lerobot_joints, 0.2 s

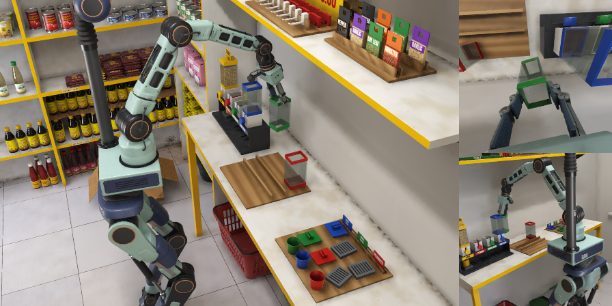R joints -19 29 -7 86 6 45 -9, 637 163 262, 32 10 -94, -33 94 -1, 57. Torso joints 369. Base. Camera 46 -1568 1226, 17 81 -56, 97 -23 -3
{"j1.pos": -19.1, "j2.pos": 28.8, "j3.pos": -6.6, "j4.pos": 86.4, "j5.pos": 6.4, "j6.pos": 45.4, "j7.pos": -9.0, "grip.pos": 41, "t1.pos": 369.3, "forward.pos": 0.0, "left.pos": 0.0, "turn_left.pos": 0.0}

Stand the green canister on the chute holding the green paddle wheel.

{"j1.pos": -24.7, "j2.pos": 30.5, "j3.pos": -7.8, "j4.pos": 80.6, "j5.pos": 4.2, "j6.pos": 49.0, "j7.pos": -0.7, "grip.pos": 37, "t1.pos": 369.3, "forward.pos": 0.0, "left.pos": 0.0, "turn_left.pos": 0.0}
